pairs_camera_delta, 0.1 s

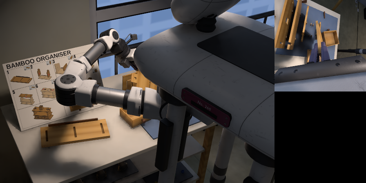R 20 -92 1619, 60 57 55, 70 -4 -72, 8. Base. Camera 1081, 3 -82 -58

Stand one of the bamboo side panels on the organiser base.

position x=-25 y=+8 z=-15 rotation rx=-7.8 ry=-4.8 rz=+0.3 grip=-8
